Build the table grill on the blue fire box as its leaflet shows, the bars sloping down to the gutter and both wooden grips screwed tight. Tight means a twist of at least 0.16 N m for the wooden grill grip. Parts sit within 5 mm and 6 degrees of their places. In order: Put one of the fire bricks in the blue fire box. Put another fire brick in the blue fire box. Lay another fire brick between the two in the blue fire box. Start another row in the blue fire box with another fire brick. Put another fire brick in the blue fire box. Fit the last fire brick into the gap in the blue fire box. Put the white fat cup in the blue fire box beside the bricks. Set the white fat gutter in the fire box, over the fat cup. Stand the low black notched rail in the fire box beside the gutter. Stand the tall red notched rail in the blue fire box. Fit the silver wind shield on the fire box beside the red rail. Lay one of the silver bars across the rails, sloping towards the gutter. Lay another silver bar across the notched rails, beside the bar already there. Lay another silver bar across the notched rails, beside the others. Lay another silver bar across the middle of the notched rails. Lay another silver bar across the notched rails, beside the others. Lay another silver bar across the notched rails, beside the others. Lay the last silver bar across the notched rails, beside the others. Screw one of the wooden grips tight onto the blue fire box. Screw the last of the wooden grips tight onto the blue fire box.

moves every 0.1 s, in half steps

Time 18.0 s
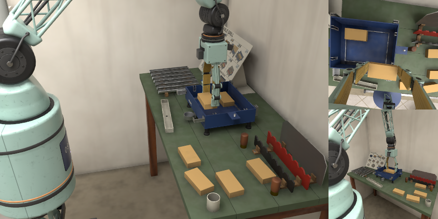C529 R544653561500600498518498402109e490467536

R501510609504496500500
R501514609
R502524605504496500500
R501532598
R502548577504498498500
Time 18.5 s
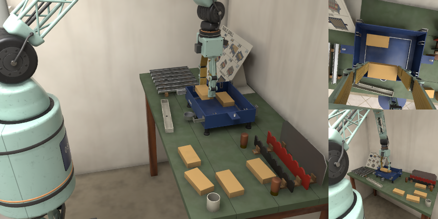C529 R545658590499600498521498402109e489477553

R499560553504498498500
R501558526
R500544507
R501524498
hold
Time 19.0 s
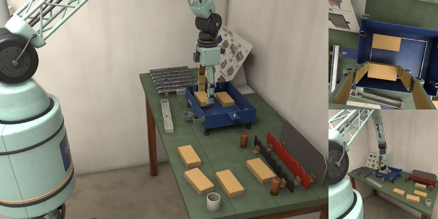C529 R545671597500600500522500402109e493487561

hold
hold
hold
R498504499
R498508499
R498510499
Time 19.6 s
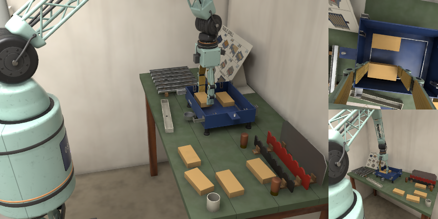C529 R545672597500600500522500402109e494488561

R501510498
R499508502
R495506504
R494504503
R497504501
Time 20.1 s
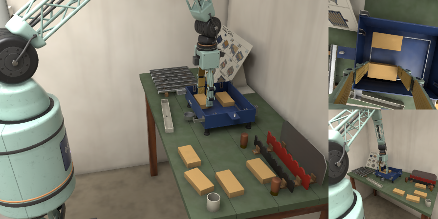C529 R544675597500600500522500402109e494489562

R500506500
R500504500
R500504500
R500498500
R500498500
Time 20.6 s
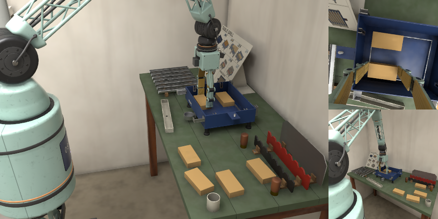C529 R544676597500600500522500402109e495490562

hold
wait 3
R500500500500500500510
R500500500500500500506
hold
hold
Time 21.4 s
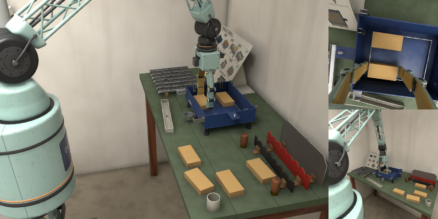C529 R544676597500600500522500402115e495490562

R500498500
R500482500
R498462496
R493442480
R489436459
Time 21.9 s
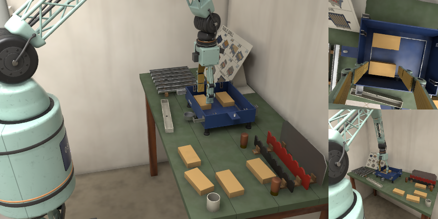C529 R543669595501600500522500402115e492484559

R484444433499498502500
R477462413
R472480401499498502500
R469490394499498502500
R471500395498498503500
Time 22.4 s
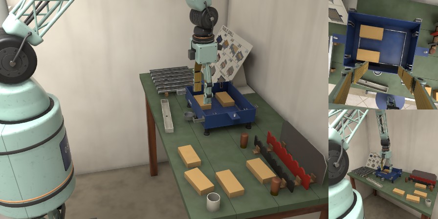C529 R537659572501600501524501403115e489470544

R471506395496496502500
R472506396
R471506395496498502500
R471508395496498502500
R471508395496498502500
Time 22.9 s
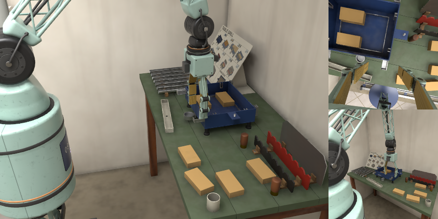C529 R529660544501600501526501404115e492465527

R471510395496498502500
R470516397496498502500
R470526400
R473534403497498501500
R477550415
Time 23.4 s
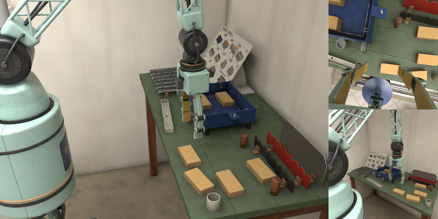C529 R521666516501600501528501404115e498466510

R481560433497498501500
R489558463
R496546486
R499526497
hold
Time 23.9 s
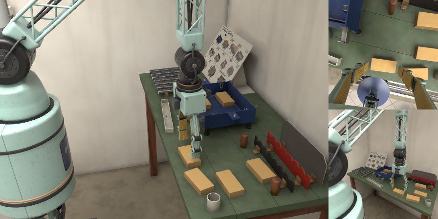C529 R518678507500600500529500404115e509476505

R503500499
hold
R502502501500500500505
R500512500
R501522498
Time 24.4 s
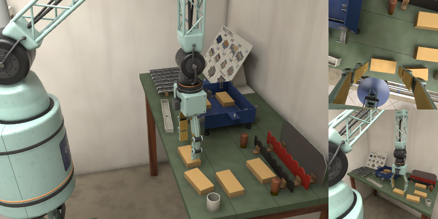C529 R519680506500600500529500404116e509477505

R503528499
R502526501
R500524500
R498520499
R498512499
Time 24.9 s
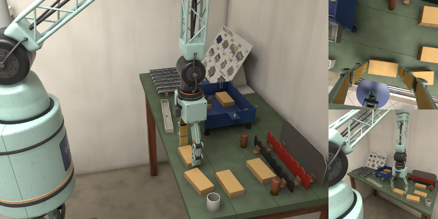C529 R519686506500600500529500404120e514484505

hold
R500500500
hold
R500500500500500500480
hold
hold
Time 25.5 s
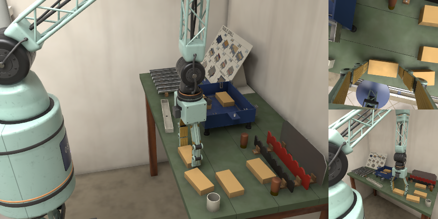C529 R519687506500600500529500404119e515484505

hold
hold
hold
R500498500
R500482500
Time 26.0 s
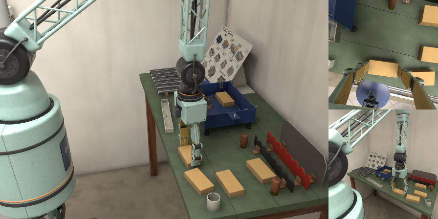C529 R519687506500600500529500404109e514484505

R501458503
R502434508
R507418516
R512412530499502502500
R519416548
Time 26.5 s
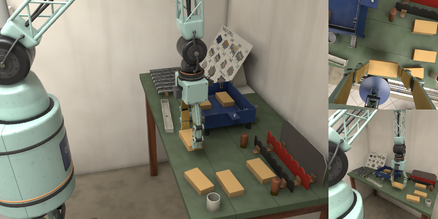C529 R521667511500600500528500404109e502468506

R529428570
R534442585
R537460595502502501500
R540476602
R541490605504502498500
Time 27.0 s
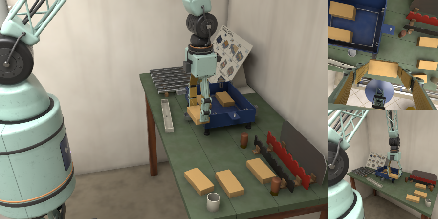C529 R531655535499600498527499404109e490461520

R540496606504502498500
R538498605504502498500
R541500605504502498500
R541502605
R541500605505502499500
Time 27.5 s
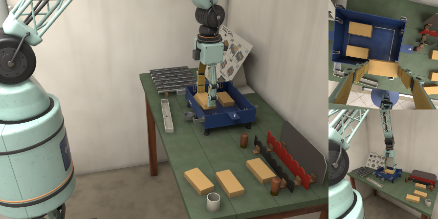C529 R541655564499600498525498403109e490467537

R540500606
R541504605505502496500
R541510605504502498500
R540516602504504498500
R537530588
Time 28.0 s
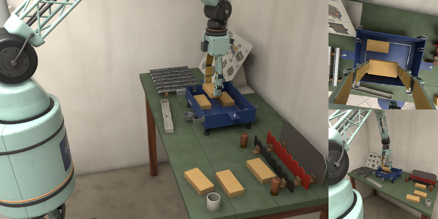C529 R552657592498600498522498402109e492479552

R528542572
R517548542
R506546513505500496500
R501528498
R499510497
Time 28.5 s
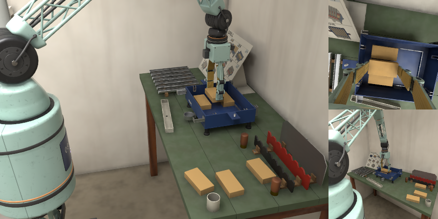C529 R555668599500600500522500402109e496489559

hold
hold
hold
R500502500
R500506500
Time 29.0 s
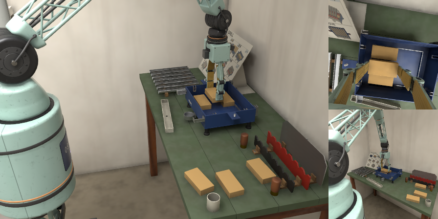C529 R555668599500600500522500402109e496489559

R500510500
R500510500
R500508500
R500508500
R500510500
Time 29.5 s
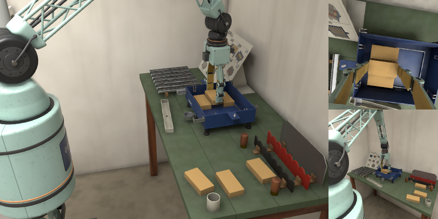C529 R555671599500600500522500402109e497491560

R500510500
R500510500
R500510500
R499510502
R498506503
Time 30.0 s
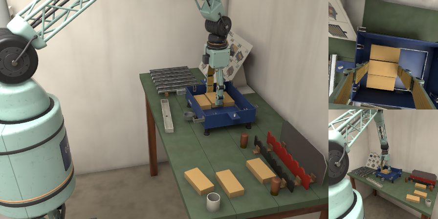C529 R555674599500600500522500402109e498494561

R498502503
R499504502
R500504500
R500506500
hold
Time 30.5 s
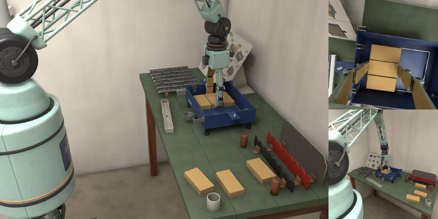C529 R555676600500600500522500402109e499495561

R500498500
hold
hold
hold
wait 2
R500498500500500500510
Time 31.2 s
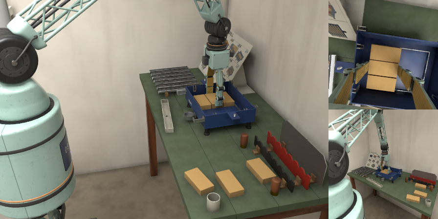C529 R555676600500600500522500402109e499495561

R500500500500500500506
hold
hold
hold
R500488500
R500468500
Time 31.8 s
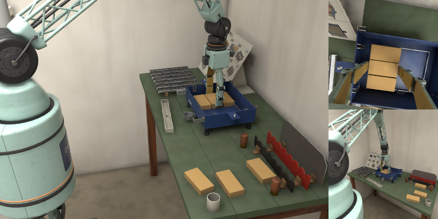C529 R555675600500600500522500402115e498494561

R503448488
R506436469
R511438444
R516448421499498502500
R520466405
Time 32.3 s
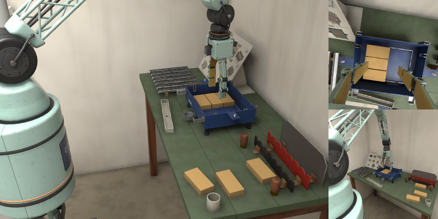C529 R557660589501600500523500403115e495482551

R521480396499498502500
R521488396499498502500
R521494396
R522496395497498501500
R520498394
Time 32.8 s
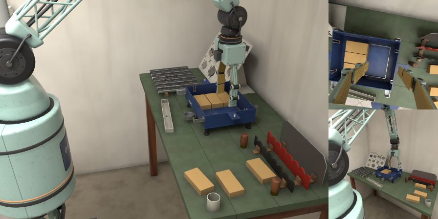C529 R563656561500600501525501403115e500476532

R522500395497498501500
R521500396
R522498395497498501500
R521498396496498500500
R522500395496498500500
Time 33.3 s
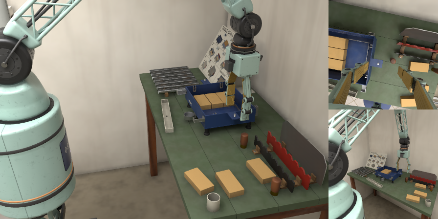C529 R569656532500600501527501404115e505474514

R521500396
R520500394498498499500
R519502395498496499500
R521510396
R521518399496498500500
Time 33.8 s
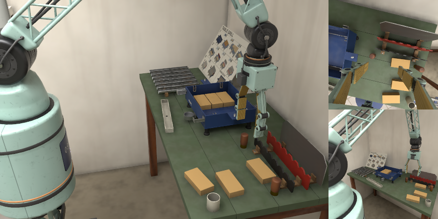C529 R574657503500600502529502404115e509474495

R519534403
R516550412
R514564432
R510572455497498498500
R507568476
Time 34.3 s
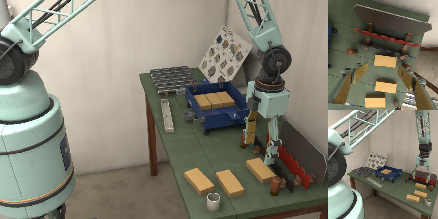C529 R578671483499600501530501405115e517485482

R503556490
R501532498
R500512500
R499502502
hold
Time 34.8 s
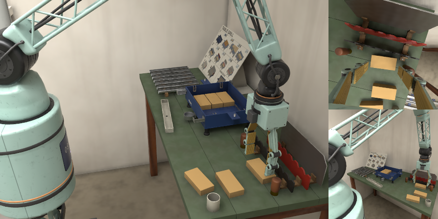C529 R579679481500600500531500405115e521491481

R500502500500500500505
R500510500
R500524500
R500534500
R500532500
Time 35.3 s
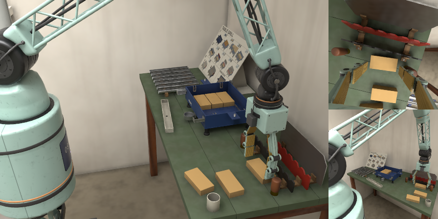C529 R579683481500600500531500405120e523495481

R500520500
hold
hold
R500500500500500500480
hold
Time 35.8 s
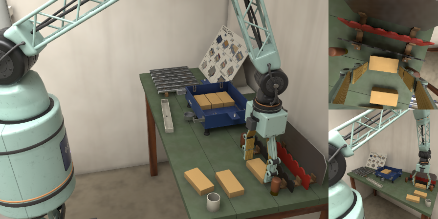C529 R579686481500600500531500405120e524496481

hold
hold
hold
hold
hold
R499488502
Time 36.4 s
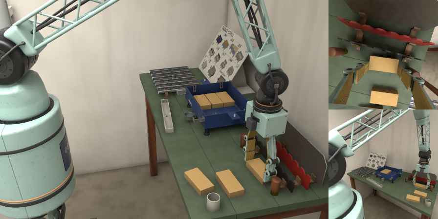C529 R579686481500600500531500405109e524497481

R499468502
R500442507
R500420516
R497414533500502500500
R497416549
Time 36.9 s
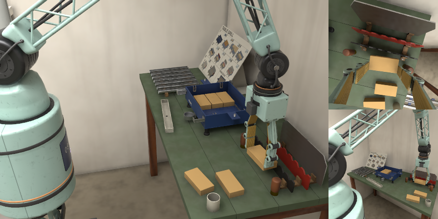C529 R578670485501600500530500405109e517484484

R495428569499502502500
R494440587501502503500
R492454597501502503500
R491466603502502501500
R492476606503502499500
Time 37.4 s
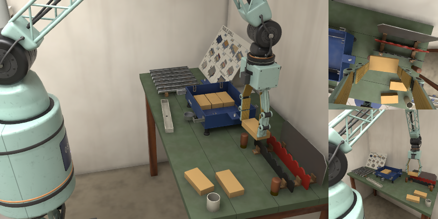C529 R576655508500600499528499404109e508475499

R491482608503504499500
R491486608
R492486609502502501500
R492486609
R490488610504502500500
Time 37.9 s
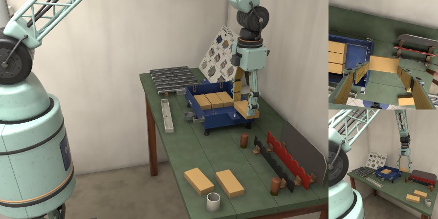C529 R574651538500600498525498403109e504474518

R492494609505504499500
R491498608
R492510606504502500500
R492524602504504500500
R495544580507502500500
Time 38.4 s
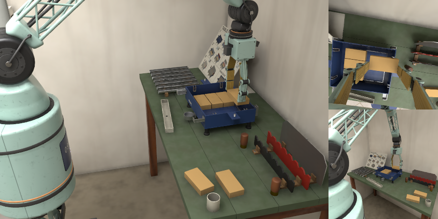C529 R572653567499600499522500402109e502479535

R495562553507500500500
R498564527510500499500
R499554509
R499530497
R499512497503502499500
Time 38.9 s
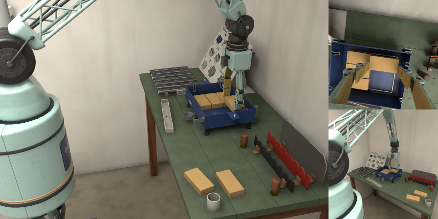C529 R571667574499600504522504403109e507489540

hold
hold
hold
R501502498
R501504498
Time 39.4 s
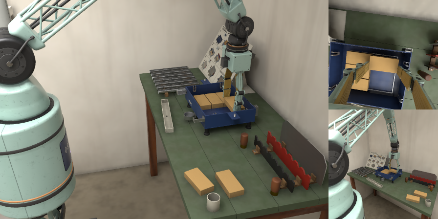C529 R571668574499600504521504402109e507489540

R500508500
R500508500
R500510500
R500510500
R500510500
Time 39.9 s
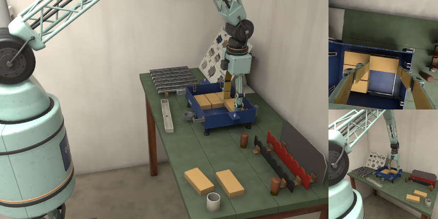C529 R571671574499600504521504402109e508491541

R500510500
R500508500
R502506501
R504504500
hold
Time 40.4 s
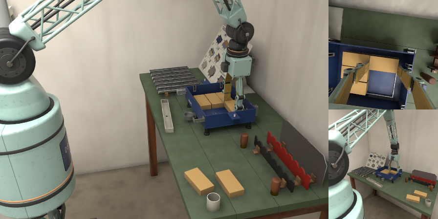C529 R571673574499600504522504402109e509493541

R500500500
R500502500
hold
R502500501
hold
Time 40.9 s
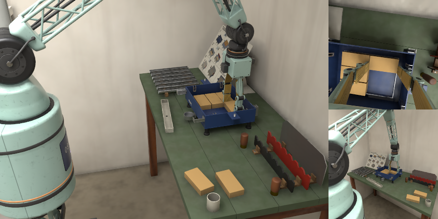C529 R571674574499600504522504402109e509494541

hold
hold
R500500500501500498510
R500500500500500500506
hold
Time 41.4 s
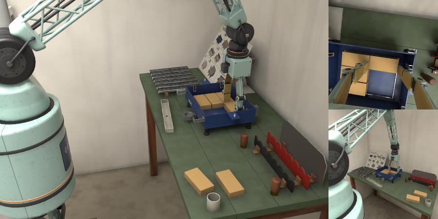C529 R572674574499600504522505402119e509494541

hold
R500492500
R501472498498500499500
R498448492
R494430478496500500500
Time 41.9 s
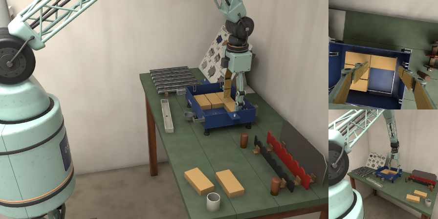C529 R571666573500600503522503402115e507490540

R493426457496500500500
R490438429495498501500
R487458407
R484480396496498502500
R482496391
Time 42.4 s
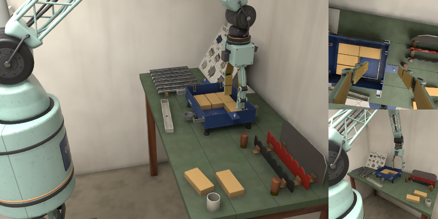C529 R568654551501600501523501403115e501475527

R482508391497498501500
R483514389497496501500
R483516391
R484518392496498502500
R483520391
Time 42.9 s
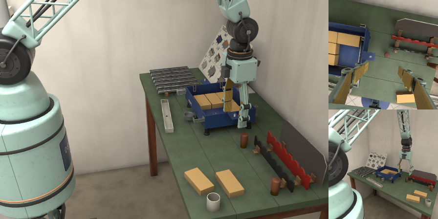C529 R563658521501600501526501403115e504472509

R482518392497498501500
R483518391497498501500
R483518391497498501500
R483522393497498501500
R482526395
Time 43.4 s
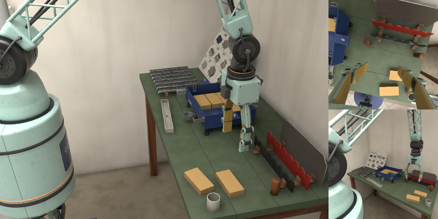C529 R558663492501600502528502404115e507472490

R482530395495498501500
R484538400
R487548411497498501500
R491554432
R495552460
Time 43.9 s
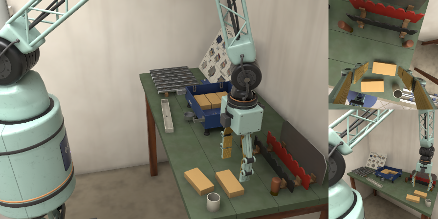C529 R555675469499600502529502404115e513479472

R497536485
R499518497
hold
hold
R500514500498498499505
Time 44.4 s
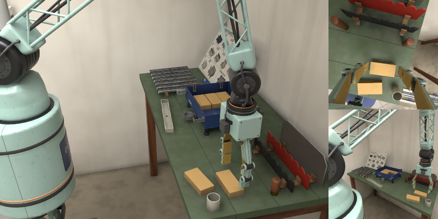C529 R555679468500600500530500404115e515483471

R497528501
R497534501
R500526500
R501514498
hold
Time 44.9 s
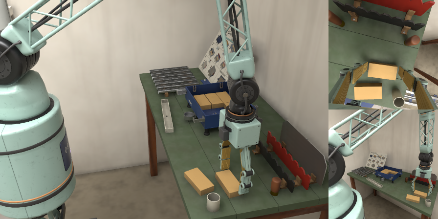C529 R554686468500600500530500405120e519488471

hold
hold
R500500500500500500480
hold
hold
hold
